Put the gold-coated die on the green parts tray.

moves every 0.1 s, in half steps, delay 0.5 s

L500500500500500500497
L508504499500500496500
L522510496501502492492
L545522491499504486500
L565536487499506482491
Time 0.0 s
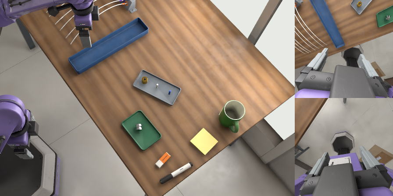C567 R418760325500600500504500400094e381737257 L455755417500600500504500400094e380736412

L585550482500506478500
L600562479500506476492
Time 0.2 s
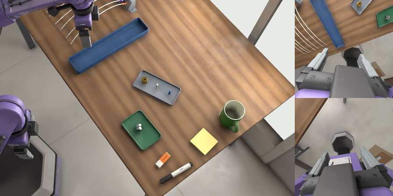C567 R418760325500600500504500400094e381737257 L455755417500600500504500400091e380736412

L608572477500508474500
L608578477498508474491
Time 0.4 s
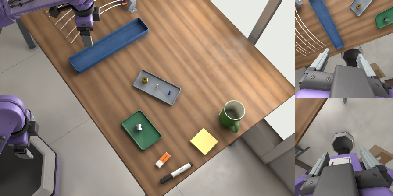C567 R418760325500600500504500400094e381737257 L457756417503600500504500400085e380736412

L606584477498508474500
L602588479498506474492
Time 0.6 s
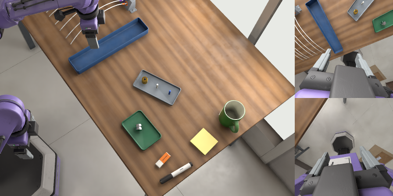C567 R418760325500600500504500400094e381737257 L463759415508600499502499400076e381737412

L596594479500506474500
L590598480500506474495
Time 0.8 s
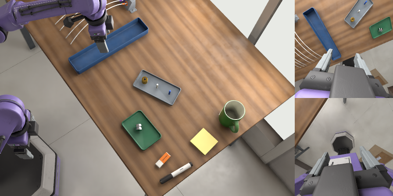C567 R418760325500600500504500400094e381737257 L472764414515599499500499400068e384738411

L579598481500508474500
L567594487498508472500
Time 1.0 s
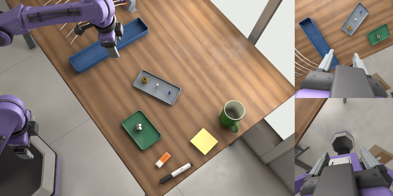C567 R418760325500600500504500400094e381737257 L481771412522598498497499400059e388741410

L549586489498508472500
L535572492498506474500
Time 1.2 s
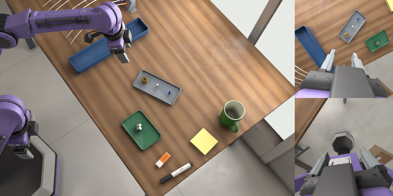C567 R418760325500600500504500400094e381737257 L489779410528596497495498400051e391743409

L520556495500506476500
L512538497499504480500
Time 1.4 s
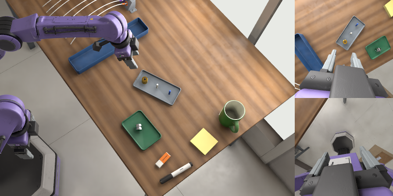C567 R418760325500600500504500400094e381737257 L497788408535594497493499400046e394746408

L506522498499504486500
L502510498499502492500
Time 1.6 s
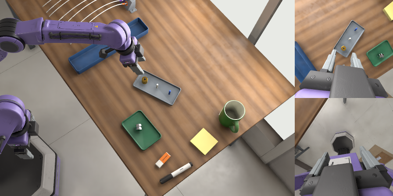C567 R418760325500600500504500400094e381737257 L503796407542591495491499400046e396747408

hold
hold
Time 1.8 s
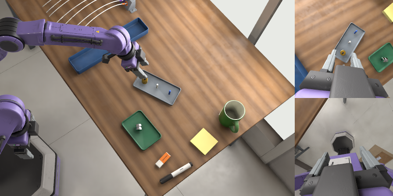C567 R418760325500600500504500400094e381737257 L506802406549587494489499401046e395747408

hold
L498520500500500500492
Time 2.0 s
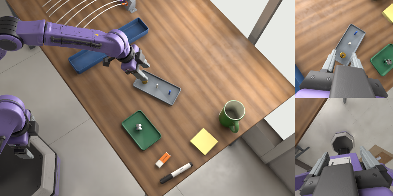C567 R418760325500600500504500400094e381737257 L507805406553584493487500401046e394746409

L498542500
L498558500
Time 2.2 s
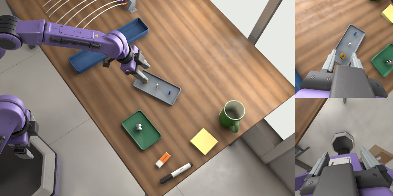C567 R418760325500600500504500400094e381737257 L507806406555583492487500401046e394746410

L500558500
L500546500
L500532500
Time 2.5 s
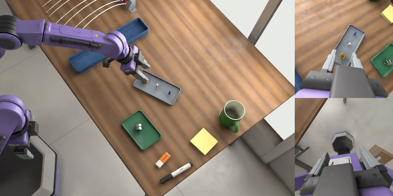C567 R418760325500600500504500400094e381737257 L507806406555583492487500401046e394746410

hold
hold
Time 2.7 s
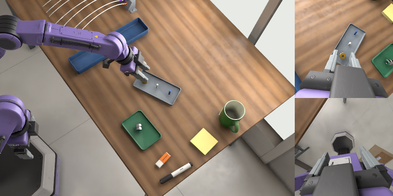C567 R418760325500600500504500400094e381737257 L507809406555583492487500401038e394746410

hold
L500500500500500500462
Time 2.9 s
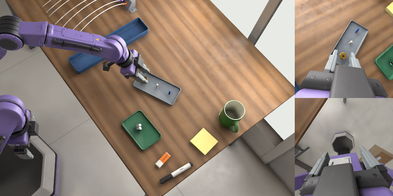C567 R418760325500600500504500400094e381737257 L507814406555583492487500401038e395747410

hold
hold
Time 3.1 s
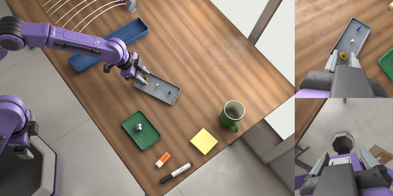C567 R418760325500600500504500400094e381737257 L507817406555583492487500401038e396748410

hold
hold
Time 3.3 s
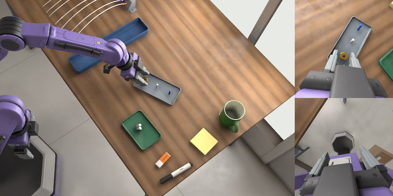C567 R418760325500600500504500400094e381737257 L507818406555583492487500401038e396748410

hold
L500486500
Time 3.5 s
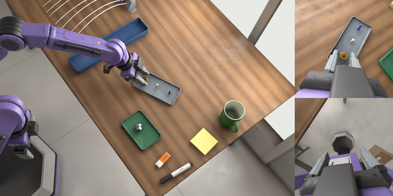C567 R418760325500600500504500400094e381737257 L507818406555583492487500401035e396748410

L500470500
L500448500
L498436496
L499436482
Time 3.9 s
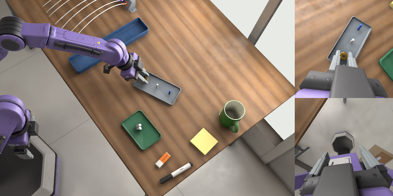C567 R418760325500600500504500400094e381737257 L507818406555583492487500401023e396748410

L503446462502502500500
L505462428502506500500
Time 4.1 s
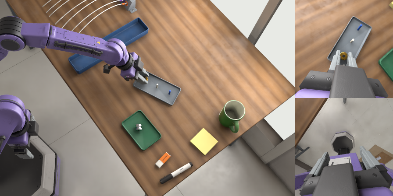C567 R418760325500600500504500400094e381737257 L507817406555583492487500401023e396748410

L509476402500508500500
L508488384500508500500
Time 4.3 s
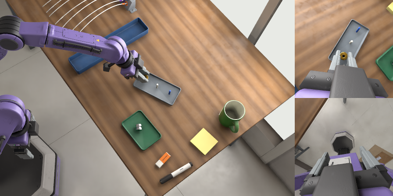C567 R418760325500600500504500400094e381737257 L507813406555583492487500401023e395747410

L508496380500508500500
L508498378500508498500
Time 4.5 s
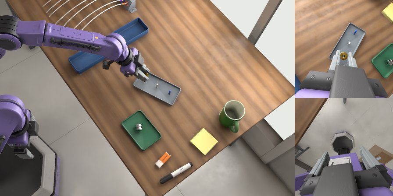C567 R418760325500600500504500400094e381737257 L507807405555583492487500401023e394746409

L508500378500508498500
L508500378498508500500
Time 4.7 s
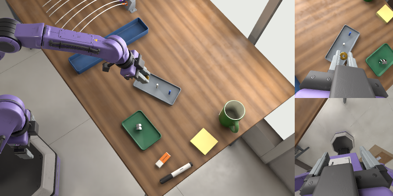C567 R418760325500600500504500400094e381737257 L507804398555583492485500401023e394746407

L508502380498508500500
L508510388500510500500
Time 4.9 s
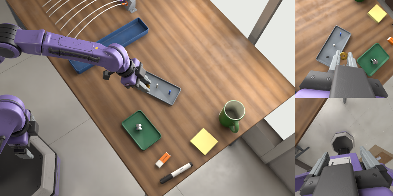C567 R418760325500600500504500400094e381737257 L508803388555583491483500402023e395746402

L507518400500510500500
L505530422500508500500
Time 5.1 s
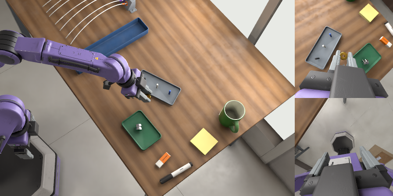C567 R418760325500600500504500400094e381737257 L509803378555583490480501402023e396748397

L504536446498508498500e517524487
L502534470498508498500
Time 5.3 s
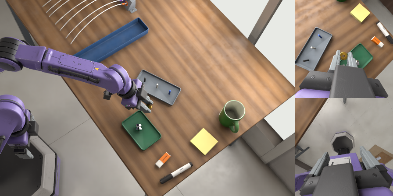C567 R418760325500600500504500400094e381737257 L509803367554583488478500402023e397750392

L501526486
L500514496500504500500
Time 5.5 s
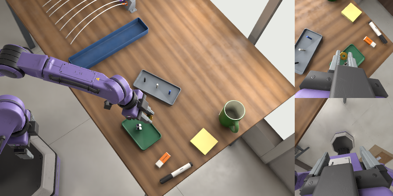C567 R418760325500600500504500400094e381737257 L510804358554583487475501403023e399753388

hold
hold
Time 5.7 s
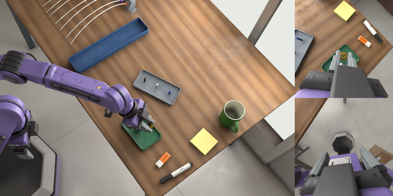C567 R418760325500600500504500400094e381737257 L511807351554583486473501404023e401757384

hold
L500512502
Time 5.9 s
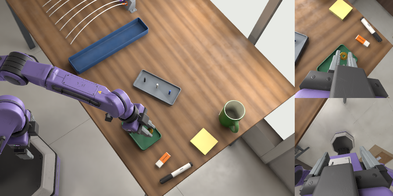C567 R418760325500600500504500400094e381737257 L511810348554583484471500404023e402758384

L500526500
L498536500
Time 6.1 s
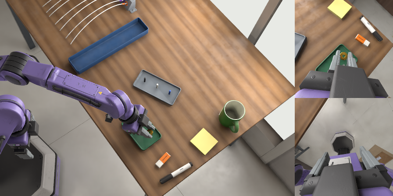C567 R418760325500600500504500400094e381737257 L511811348554583483470500405023e402758384

L498534500
L498524500
L500514500
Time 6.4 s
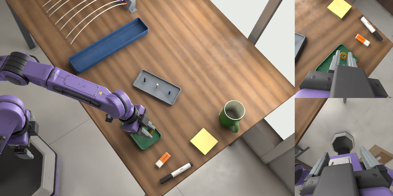C567 R418760325500600500504500400094e381737257 L511811348553583483470500405023e402759384

L500508500
hold
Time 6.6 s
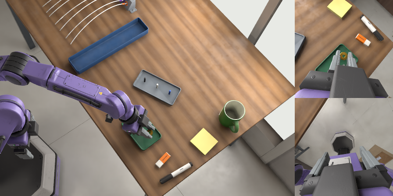C567 R418760325500600500504500400094e381737257 L511813348553583483470500405023e402759384

hold
L500502500500500500515
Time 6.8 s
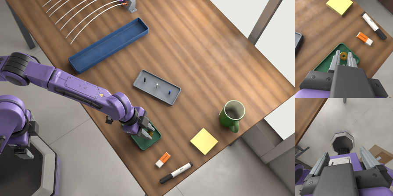C567 R418760325500600500504500400094e381737257 L511816348553583483470500405023e403759384

hold
hold
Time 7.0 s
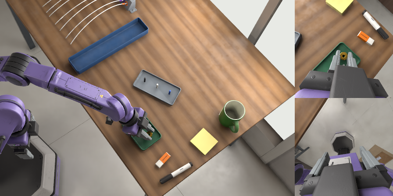C567 R418760325500600500504500400094e381737257 L511818348553583483470500405023e403760384

hold
L500496500
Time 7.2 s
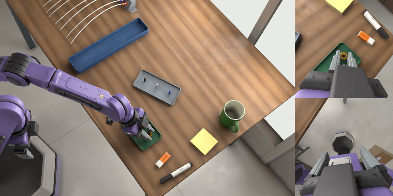C567 R418760325500600500504500400094e381737257 L511818348554583483470500405023e403760384

L500482500
L500464500
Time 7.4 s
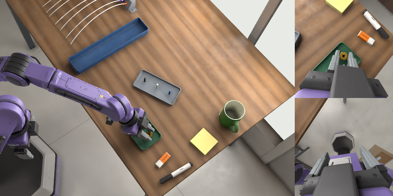C567 R418760325500600500504500400094e381737257 L511818348554583483470500405038e403760384

L498438500
L498416500500500500532
L500402502
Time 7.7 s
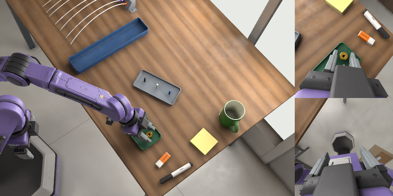C567 R418760325500600500504500400094e381737257 L511818348554583483470500405038e403760384

L500398502500500500540
L500412502500500500524
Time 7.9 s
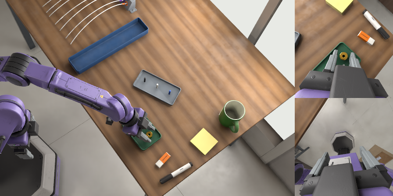C567 R418760325500600500504500400094e381737257 L511818348554583483470500405038e403760384

L500432500
L500462500
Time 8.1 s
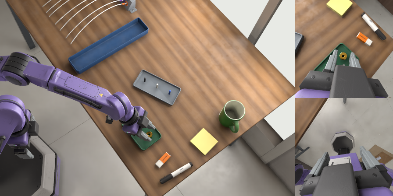C567 R418760325500600500504500400094e381737257 L511813348554583483470500405038e402759384

hold
L500496500
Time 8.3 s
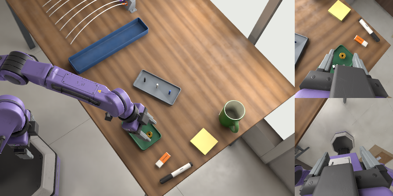C567 R418760325500600500504500400094e381737257 L511805348554583483470500405071e402758384

hold
hold
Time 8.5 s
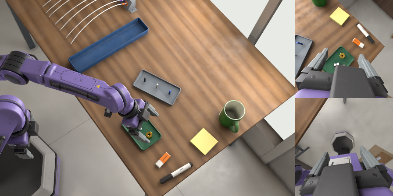C567 R418760325500600500504500400094e381737257 L511797348554583483470500405094e402758385

hold
hold
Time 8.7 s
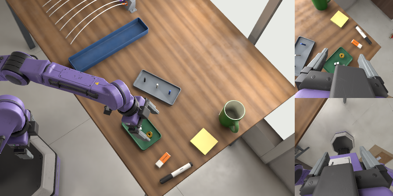C567 R418760325500600500504500400094e381737257 L511792348554583483470500405094e403759384

hold
hold
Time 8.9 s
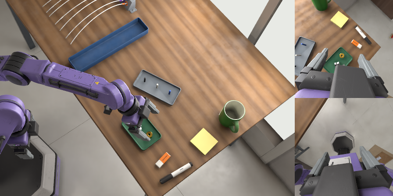C567 R418760325500600500504500400094e381737257 L511792348553583483470500405094e403759384

hold
hold
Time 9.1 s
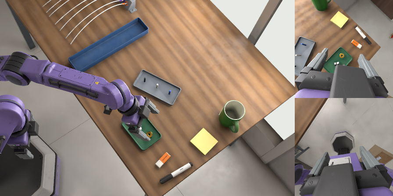C567 R418760325500600500504500400094e381737257 L511792348554583483470500405094e403759384

hold
hold
